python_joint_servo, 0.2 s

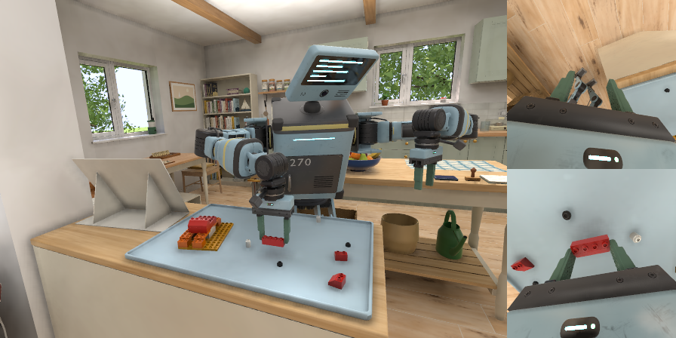R joints 122 31 -102 84 -85 80 -110, 578 -178 56, 1 0 -100, -31 -95 0, 63. L joints 123 69 -84 124 -83 98 -89, 409 320 151, 1 1 -100, 57 -82 0, 60. Torso joints 395. Base. Camera 1280 -174 407, -98 -7 -21, -7 100 -5
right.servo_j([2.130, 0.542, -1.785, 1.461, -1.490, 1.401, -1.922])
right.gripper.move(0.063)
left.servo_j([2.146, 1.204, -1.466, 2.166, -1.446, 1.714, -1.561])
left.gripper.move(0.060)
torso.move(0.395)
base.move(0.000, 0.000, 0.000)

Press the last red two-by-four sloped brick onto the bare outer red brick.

right.servo_j([2.199, 0.694, -1.764, 1.618, -1.467, 1.467, -1.950])
right.gripper.move(0.053)
left.servo_j([2.147, 1.204, -1.466, 2.167, -1.446, 1.715, -1.560])
